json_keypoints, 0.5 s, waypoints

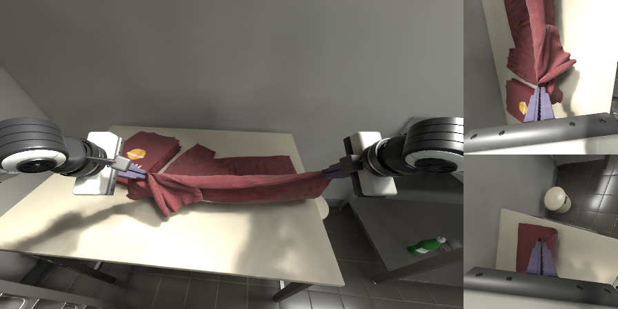R 457 -286 208, 53 0 -85, -85 0 -53, 3. L 458 277 206, 53 0 -85, -85 0 -53, 3. Base. Head 0 42. Camera 153 0 561, 74 0 -67, 0 -100 0
{"right": {"points": [393.7, -286.3, 309.9, 466.9, -286.4, 214.1, 447.6, -286.4, 202.0]}, "left": {"points": [395.3, 277.4, 307.7, 448.9, 276.9, 199.8, 468.1, 276.9, 211.7]}, "base": [0.0, 0.0, 0.000], "head": [0.000, 0.734]}

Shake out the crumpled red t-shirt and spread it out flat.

{"right": {"points": [357.5, -287.2, 268.1, 412.2, -287.2, 160.9, 393.7, -287.2, 153.3]}, "left": {"points": [360.1, 277.1, 265.8, 395.1, 276.5, 150.6, 413.7, 276.5, 157.9]}}
